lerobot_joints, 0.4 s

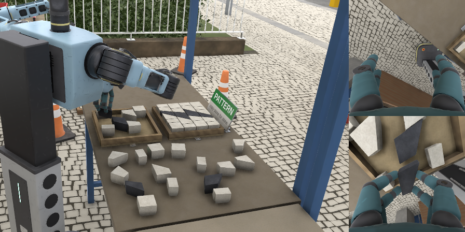R joints 63 9 -86 111 -115 99 73, 295 52 935, 0 0 -100, -90 -43 0, 30, tips 19 -23 130, 19 24 131, -19 17 129, -19 -18 129. L joints 107 95 -93 122 -84 102 -63, 352 404 1090, 0 0 -100, 0 -100 0, 112, tips 19 66 131, 19 -66 131, -19 -66 131, -19 66 131. Torso joints 755. Base. Camera -761 -1058 1646, 74 52 -44, 60 -80 7
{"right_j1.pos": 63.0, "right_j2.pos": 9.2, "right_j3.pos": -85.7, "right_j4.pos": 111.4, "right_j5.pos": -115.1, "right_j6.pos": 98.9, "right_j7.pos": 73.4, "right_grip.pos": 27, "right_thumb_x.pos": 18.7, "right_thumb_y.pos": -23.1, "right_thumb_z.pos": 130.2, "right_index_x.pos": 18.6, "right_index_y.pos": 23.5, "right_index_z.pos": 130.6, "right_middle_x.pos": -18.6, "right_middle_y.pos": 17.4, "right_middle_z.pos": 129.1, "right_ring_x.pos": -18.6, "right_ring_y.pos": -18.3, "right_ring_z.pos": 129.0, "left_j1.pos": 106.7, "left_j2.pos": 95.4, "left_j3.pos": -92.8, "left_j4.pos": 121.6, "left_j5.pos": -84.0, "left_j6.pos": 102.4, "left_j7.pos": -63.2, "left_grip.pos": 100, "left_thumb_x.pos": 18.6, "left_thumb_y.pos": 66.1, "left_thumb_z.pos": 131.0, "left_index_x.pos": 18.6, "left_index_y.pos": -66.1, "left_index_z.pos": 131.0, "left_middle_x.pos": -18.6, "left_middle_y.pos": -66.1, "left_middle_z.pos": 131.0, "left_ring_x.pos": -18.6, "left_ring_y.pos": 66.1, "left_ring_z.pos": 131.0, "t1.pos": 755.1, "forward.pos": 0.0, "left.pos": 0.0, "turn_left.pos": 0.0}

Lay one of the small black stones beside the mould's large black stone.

{"right_j1.pos": 60.6, "right_j2.pos": 10.4, "right_j3.pos": -89.6, "right_j4.pos": 109.0, "right_j5.pos": -118.9, "right_j6.pos": 94.4, "right_j7.pos": 70.6, "right_grip.pos": 14, "right_thumb_x.pos": 18.7, "right_thumb_y.pos": -9.9, "right_thumb_z.pos": 126.0, "right_index_x.pos": 18.6, "right_index_y.pos": 1.9, "right_index_z.pos": 122.7, "right_middle_x.pos": -18.6, "right_middle_y.pos": 3.1, "right_middle_z.pos": 123.4, "right_ring_x.pos": -18.6, "right_ring_y.pos": -4.0, "right_ring_z.pos": 123.4, "left_j1.pos": 106.7, "left_j2.pos": 95.5, "left_j3.pos": -92.8, "left_j4.pos": 121.6, "left_j5.pos": -84.0, "left_j6.pos": 102.4, "left_j7.pos": -63.3, "left_grip.pos": 100, "left_thumb_x.pos": 18.6, "left_thumb_y.pos": 66.1, "left_thumb_z.pos": 131.0, "left_index_x.pos": 18.6, "left_index_y.pos": -66.1, "left_index_z.pos": 131.0, "left_middle_x.pos": -18.6, "left_middle_y.pos": -66.1, "left_middle_z.pos": 131.0, "left_ring_x.pos": -18.6, "left_ring_y.pos": 66.1, "left_ring_z.pos": 131.0, "t1.pos": 755.1, "forward.pos": 0.1, "left.pos": 0.0, "turn_left.pos": 0.0}
